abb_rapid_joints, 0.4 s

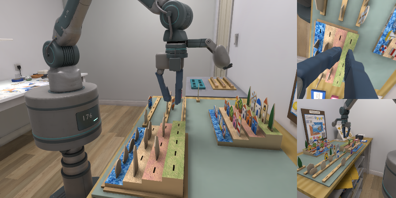R joints 7 37 89 -1 54 68, 632 -72 157, 0 -1 -100, 96 26 0, 14. Torso joints 170. Base. Camera 822 -616 335, -45 85 -29, 89 46 -3
MoveAbsJ [6.7,37.1,89.0,-0.5,53.6,68.3], vmax, fine, tool0;
g_MoveTo 14.0;
Set_torso [169.8];
Set_base [0.0,0.0,0.0];

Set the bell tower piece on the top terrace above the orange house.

MoveAbsJ [-2.7,35.4,91.7,-0.2,52.7,77.5], vmax, fine, tool0;
Set_base [-0.1,0.0,0.0];
